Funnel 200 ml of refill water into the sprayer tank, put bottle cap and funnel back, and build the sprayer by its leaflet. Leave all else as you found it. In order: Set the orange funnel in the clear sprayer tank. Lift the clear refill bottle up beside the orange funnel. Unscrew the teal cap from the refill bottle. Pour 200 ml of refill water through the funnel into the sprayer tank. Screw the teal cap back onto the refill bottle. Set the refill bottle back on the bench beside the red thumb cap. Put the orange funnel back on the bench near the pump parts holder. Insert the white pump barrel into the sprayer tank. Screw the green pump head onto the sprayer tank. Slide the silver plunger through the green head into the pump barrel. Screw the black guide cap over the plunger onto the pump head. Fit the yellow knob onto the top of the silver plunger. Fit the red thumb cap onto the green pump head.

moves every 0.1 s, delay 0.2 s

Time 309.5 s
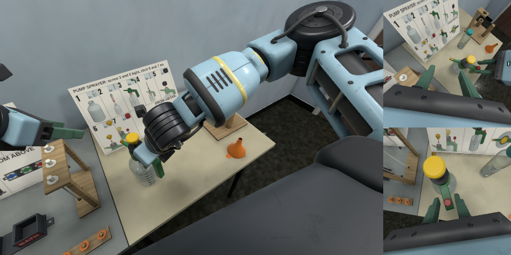C547 R469607318465590526559500581036e555529331 L429576316526579556591500457058e373513222 E476547

R504492497
R508482494
R514473490
R520468485e520477495
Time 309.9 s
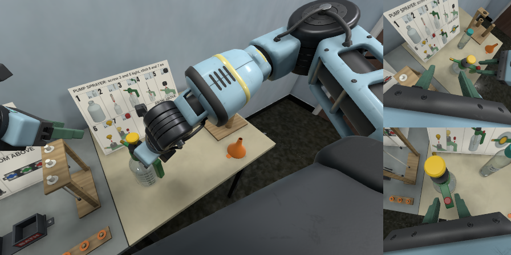C547 R472603317465590526560500580036e557526330 L429575318527579555590500457058e373512224 E476547

R523469482e520476493
R523472483e520481493
R518478487e517485494
R512486491
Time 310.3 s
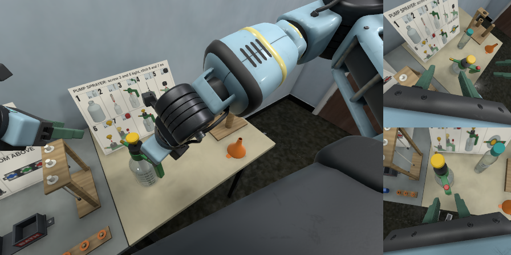C547 R481590309464590526559500581036e566517328 L429576316526579556590500457058e373513222 E476547

R505493496
R501499499
R500500500
hold
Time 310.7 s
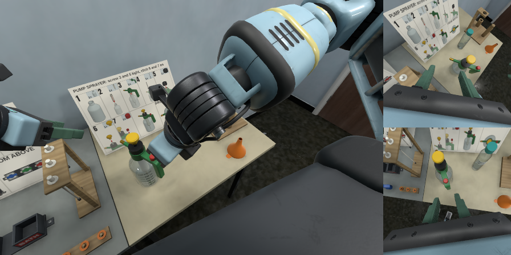C547 R484586307465590526559500581036e569515327 L429576316526579556591500457058e373513222 E476547

hold
hold
hold
hold
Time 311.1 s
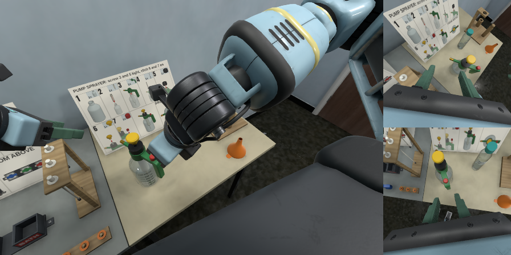C547 R484586308465590526560500580036e569514327 L429575318527579555590500457058e373512224 E476547

hold
hold
hold
hold
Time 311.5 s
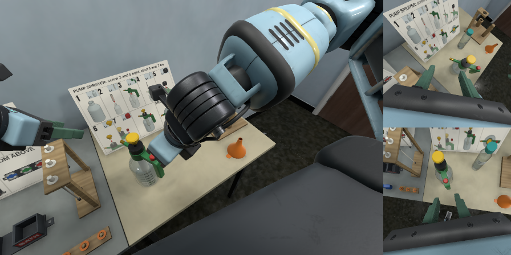C547 R484586308465590526560500580036e569514327 L429575318527579555590500457058e373512224 E476547

hold
hold
hold
hold
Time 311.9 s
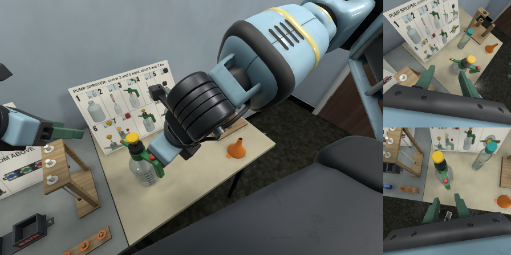C547 R484586308465590526560500580036e569514327 L429575318527579555590500457058e373512224 E476547

hold
hold
hold
hold
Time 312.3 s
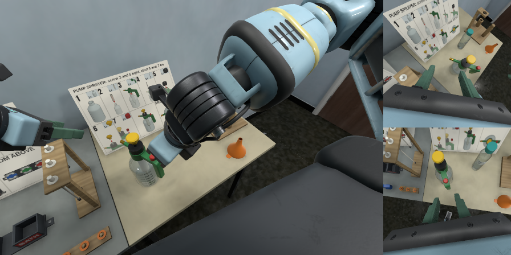C547 R484586308465590526560500580036e569514327 L429575318527579555590500457058e373512224 E476547

hold
hold
hold
hold
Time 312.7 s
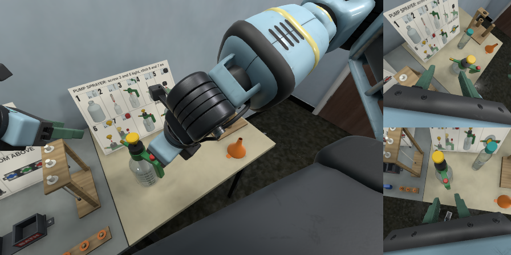C547 R484586308465590526560500580036e569514327 L429575318527579555590500457058e373512224 E476547

hold
hold
hold
hold
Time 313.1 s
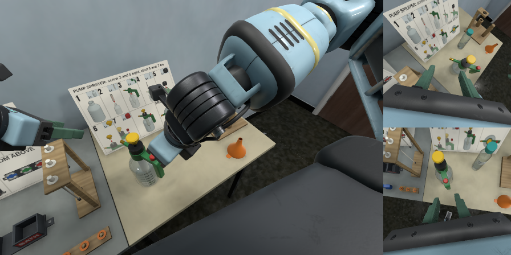C547 R484586308465590526560500580036e569514327 L429575318527579555590500457058e373512224 E476547

hold
hold
hold
hold
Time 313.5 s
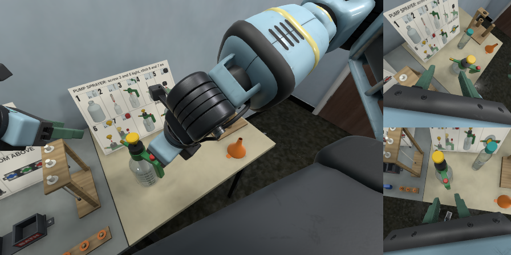C547 R484586308465590526560500580036e569514327 L429575318527579555590500457058e373512224 E476547

hold
hold
hold
hold
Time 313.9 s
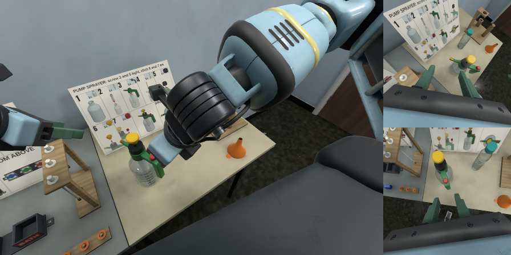C547 R484586308465590526560500580036e569514327 L429575318527579555590500457058e373512224 E476547

done
